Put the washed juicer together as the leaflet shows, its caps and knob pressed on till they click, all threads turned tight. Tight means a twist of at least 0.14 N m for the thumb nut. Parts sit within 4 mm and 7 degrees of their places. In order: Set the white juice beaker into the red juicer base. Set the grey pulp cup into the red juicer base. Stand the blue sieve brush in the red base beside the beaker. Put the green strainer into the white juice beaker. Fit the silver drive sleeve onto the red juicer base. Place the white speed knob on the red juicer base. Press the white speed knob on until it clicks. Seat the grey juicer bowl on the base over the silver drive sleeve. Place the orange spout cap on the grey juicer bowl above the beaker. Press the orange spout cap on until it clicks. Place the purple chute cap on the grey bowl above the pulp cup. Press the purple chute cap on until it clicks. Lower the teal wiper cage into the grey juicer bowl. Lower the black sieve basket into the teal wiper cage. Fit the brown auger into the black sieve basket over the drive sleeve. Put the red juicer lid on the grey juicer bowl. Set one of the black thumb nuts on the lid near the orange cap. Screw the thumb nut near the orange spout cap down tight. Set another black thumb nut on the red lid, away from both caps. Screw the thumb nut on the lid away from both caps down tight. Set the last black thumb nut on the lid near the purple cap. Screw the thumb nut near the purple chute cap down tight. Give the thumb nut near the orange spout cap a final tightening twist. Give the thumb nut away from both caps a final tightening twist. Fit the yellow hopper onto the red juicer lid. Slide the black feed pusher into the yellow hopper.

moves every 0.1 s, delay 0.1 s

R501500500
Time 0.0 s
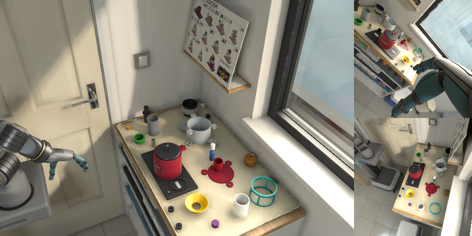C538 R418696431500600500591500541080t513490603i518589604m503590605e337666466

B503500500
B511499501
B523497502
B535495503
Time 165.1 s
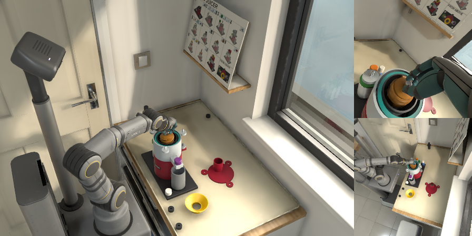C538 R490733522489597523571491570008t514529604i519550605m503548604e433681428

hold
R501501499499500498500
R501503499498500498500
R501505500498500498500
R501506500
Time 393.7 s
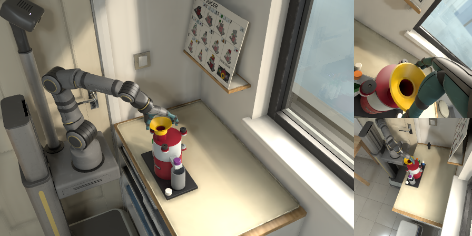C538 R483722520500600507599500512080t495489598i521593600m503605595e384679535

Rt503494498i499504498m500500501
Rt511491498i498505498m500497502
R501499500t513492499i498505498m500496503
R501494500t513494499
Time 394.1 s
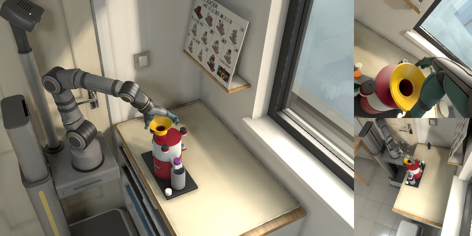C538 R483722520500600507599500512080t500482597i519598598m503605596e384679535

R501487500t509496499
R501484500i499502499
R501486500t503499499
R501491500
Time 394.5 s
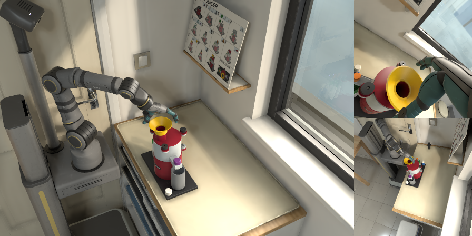C538 R483719520500600507599500512080t511477596i518601597m503603597e384679535

Rt501500500
hold
hold
R495491511500497500500t501502502i500497502m500497502e497501505
R489484523500493500500t500509506i500492506m500492506
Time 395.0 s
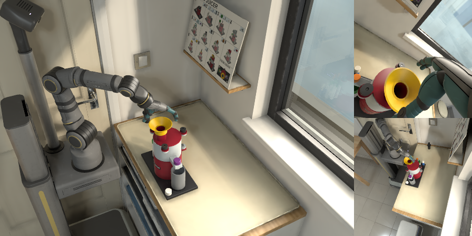C538 R483716520500600507599500512080t512477596i518602596m503603597e384679535

R483490540499486500500t500512507i500488507m500488507
R480505550499481500500i500487507m500488506
R483521556499477500500t500507503i500485504m500487503
R488531555499475500500t500508503i500488503m500488502
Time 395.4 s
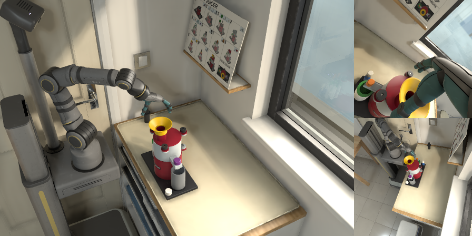C538 R478714532499600506597500526080t512486602i518592603m503593604e379680537

R493537554499475500500t500512502i500491501m500490501
R495539553499476500500i500491500m500488500
R495539554499478500500i500489500m500488500e507497494
R495539554499480499500t500507500i500489500m500488500e511496496
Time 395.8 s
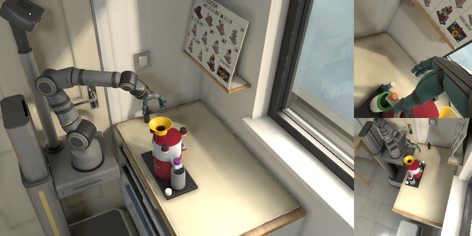C538 R474726552498600503584500554068t512498605i518578605m503579605e377681534

R493537554500482499500t500511500i500494500m500493500
R491536555500483499500t500511500i500495500m500495500
R489534555500484499500t500507500i500499500m500499500
R487533556500485499500t501504500i500494500m500496500
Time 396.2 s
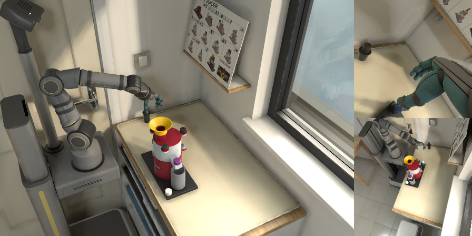C538 R471739571498600501569500572048t512508605i518568605m503568605e381679533

R486532556500485499500t501500500i500498500m500498500
R484530557500486500500t500502500i500498500m500499500
R483529557500487500500t501513498i500492499m500496499
R482527556500488499500t500502500i500501500m500499500
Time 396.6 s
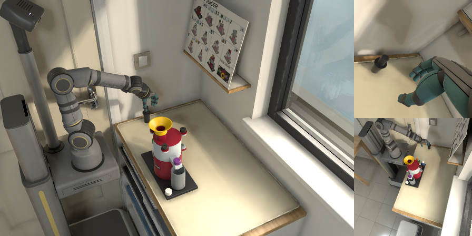C538 R467750589499600500556500583042t513511605i518565605m503565605e390678532

R484525551500489499500i500501500
R487520543501491499500t499496500m500502500
R492513527501494500500
Rm500501500
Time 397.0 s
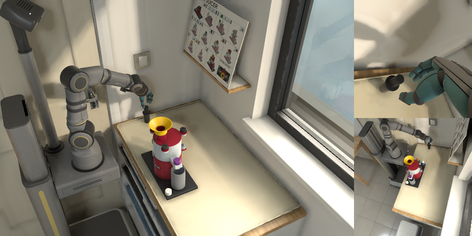C538 R460761610500600499542501591037t513514605i518564605m503564605e403677535

hold
R501499500
R501499500
hold
R501501500
R501508501
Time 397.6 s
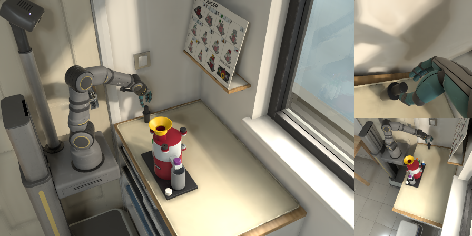C538 R458762613500600500540500592038t512514604i518565605m503565605e406678536

R502517501
R502521501
R502519501
R501512500
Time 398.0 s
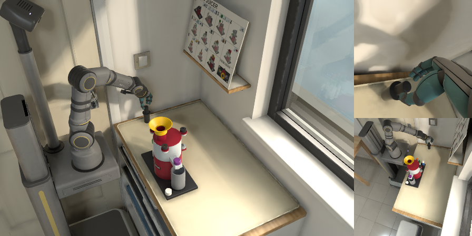C538 R459767614500600500540500592038t512514604i518565605m503565605e410678537

hold
hold
hold
hold
hold
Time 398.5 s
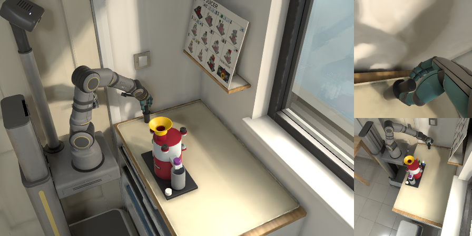C538 R459770614500600500540500592038t512514604i518565605m503565605e412679537

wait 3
R501501498t500505500i500494500m500495500
Rt500511500i500489500m500489500
R501501498t500511500i500488500m500488500
Rt500510500i500489500m500488500
Rt500508500i500496500m500495500
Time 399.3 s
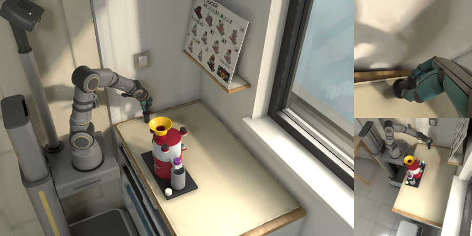C538 R459770613500600500540500592020t512522604i518555606m503555605e412679537

R501498499t500499500m500497500
R501484499t501506498i500494498m500499499
R501467498t501512496i500490496m500497498
R502451494t502518495i499488496m500496498
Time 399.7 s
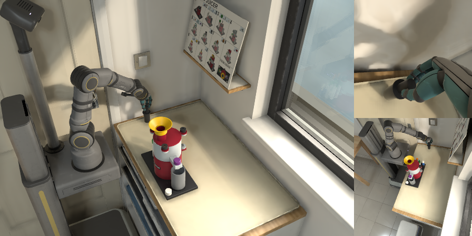C538 R459769613500600500540500592019t512521605i518554606m503553606e411679537

R504443489
R507440482t502517495i499488496m501495498
R509441477
R511444471
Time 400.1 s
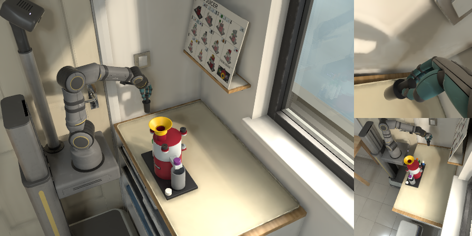C538 R461747609500600500540500592017t512523604i518553606m503552605e399677534

R513446467
R516449463e485502499
R517452461
R518455459
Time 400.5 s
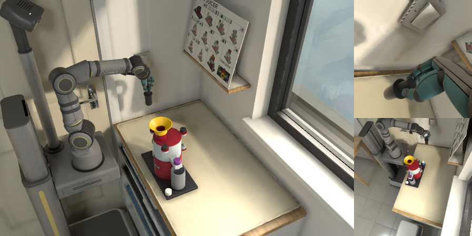C538 R465728597500600500540500592016t512523604i518553606m504552605e391678532

R518457457
R518459454
R519461452
R518463451
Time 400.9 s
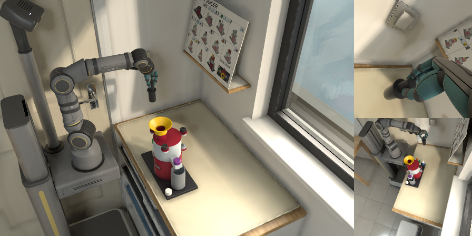C538 R471714584500600500540500592016t512523604i518553606m504552605e390678532

R518465450
R517468447
R516472445
R514476443
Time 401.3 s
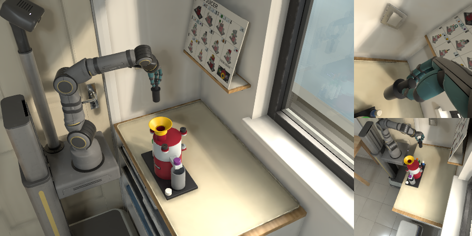C538 R477701566500600500540500592016t512523604i518553606m504552605e395677531

R512481441
R509487439
R508494437
R506503438
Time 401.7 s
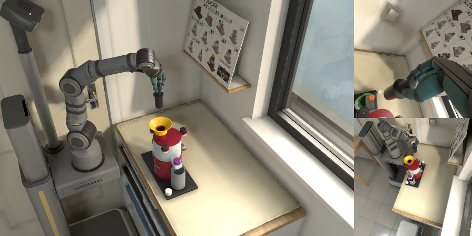C538 R481693542500600500540500592016t512523604i518553606m504552605e402677529

R506511441
R505519454
R504522469
R503517485t503516495m500495498
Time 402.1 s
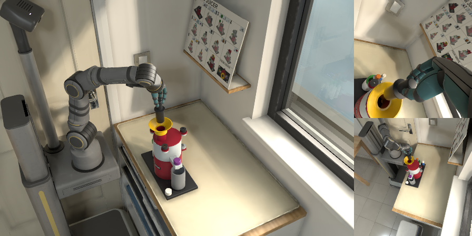C538 R483698522500600501540500592016t512523604i518553606m504552605e408678525

hold
R501502499
hold
hold
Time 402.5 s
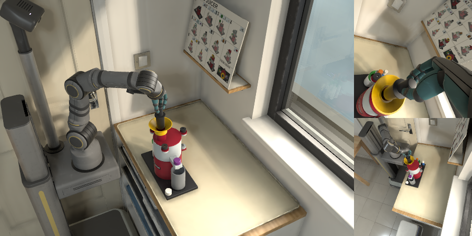C538 R484701520500600500540500592016t513523604i518553606m504552605e409678525

R501503501500500501500
R502507501
R502509501500500502500
R501509500
hold
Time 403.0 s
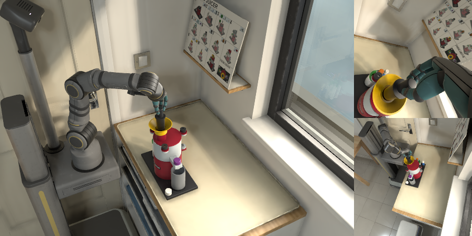C538 R484703520498600500540501592016t513523604i518553606m504552605e409678525

hold
hold
R501509500
R501518500
R501524501
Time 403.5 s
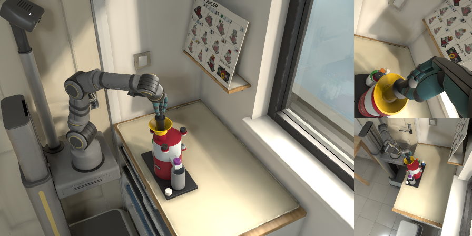C538 R484705520498600500540501592016t513523604i518553606m504552605e408678525

R500524501
R500524500
R501521500
R501514500
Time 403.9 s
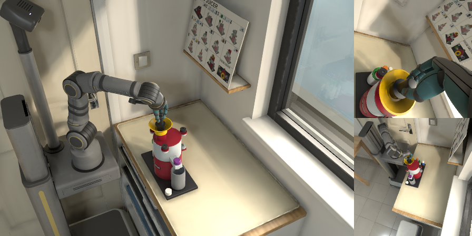C538 R484714520498600500540501592016t513523604i518553606m504552605e407678526

hold
hold
hold
R501501500t501512496i499490497m500496498
R501502500t500504499i500497499m500499499
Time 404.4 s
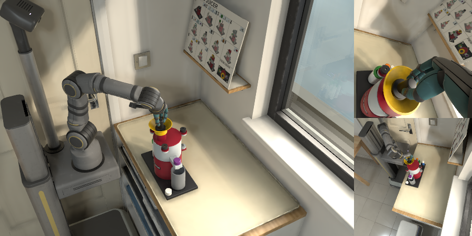C538 R484717520498600500540501592016t513523604i518553606m504552605e406678526

Rt500499500i500501500m500501500
Rt500499500i500502500m500502500
Rt500499500i500502500m500502500
R500498500t500498500i500502500m500503500
R501484500t500495500i500507500m500507500
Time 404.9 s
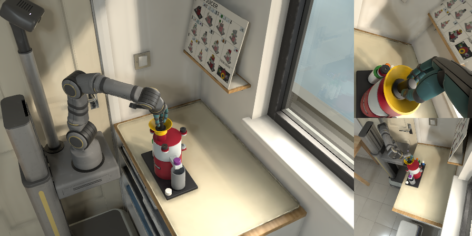C538 R484718520498600500540501592020t513521604i518555606m504554605e406678526

R502468501t500493500i500508500m500508500
R509453504t500496500i500506499
R515448507
R518454509
